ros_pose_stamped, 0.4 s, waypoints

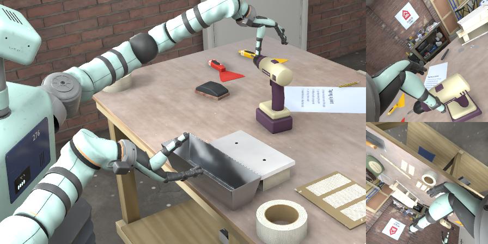R 516 -63 289, 84 47 27, 16 28 -95, 81, tips 13 -9 104, 18 87 105, 3 87 105. L 587 615 266, 20 2 -98, -71 -68 -16, 81, tips 13 11 103, 18 -89 104, 3 -89 105. Camera 777 -922 823, -27 85 -46, 96 26 -7
right_pose: {position: {x: 0.5156, y: -0.0627, z: 0.2889}, orientation: {x: -0.492, y: 0.348, z: -0.346, w: 0.719}}
right_gripper: {position: 0.0806}
right_thumb: {thumb_x: 0.0129, thumb_y: -0.0085, thumb_z: 0.1039}
right_index: {index_x: 0.0177, index_y: 0.0872, index_z: 0.1049}
right_middle: {middle_x: 0.0032, middle_y: 0.0875, middle_z: 0.1050}
left_pose: {position: {x: 0.5871, y: 0.6146, z: 0.2664}, orientation: {x: -0.912, y: 0.397, z: -0.089, w: 0.051}}
left_gripper: {position: 0.0806}
left_thumb: {thumb_x: 0.0127, thumb_y: 0.0108, thumb_z: 0.1031}
left_index: {index_x: 0.0176, index_y: -0.0891, index_z: 0.1042}
left_middle: {middle_x: 0.0030, middle_y: -0.0894, middle_z: 0.1053}

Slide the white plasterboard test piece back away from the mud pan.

right_pose: {position: {x: 0.5156, y: -0.0626, z: 0.2889}, orientation: {x: -0.492, y: 0.348, z: -0.346, w: 0.719}}
right_thumb: {thumb_x: 0.0130, thumb_y: -0.0088, thumb_z: 0.1044}
right_index: {index_x: 0.0177, index_y: 0.0874, index_z: 0.1053}
right_middle: {middle_x: 0.0032, middle_y: 0.0879, middle_z: 0.1045}
left_pose: {position: {x: 0.6062, y: 0.5501, z: 0.2526}, orientation: {x: -0.904, y: 0.408, z: -0.071, w: 0.102}}
left_gripper: {position: 0.0762}
left_thumb: {thumb_x: 0.0129, thumb_y: 0.0021, thumb_z: 0.1050}
left_index: {index_x: 0.0175, index_y: -0.0822, index_z: 0.1057}
left_middle: {middle_x: 0.0030, middle_y: -0.0845, middle_z: 0.1053}
